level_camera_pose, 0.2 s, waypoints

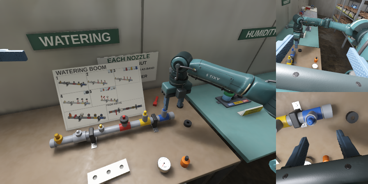R 156 399 427, 1 100 0, 96 -1 28, 58. L -228 99 193, 98 7 20, 20 0 -98, 110. Base. Camera 548, 0 60 80, 100 0 0
R539600357501600500596499528058 L443525298598507520520500402110 B500500500

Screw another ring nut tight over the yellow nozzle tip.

R551604359501600500578499563058
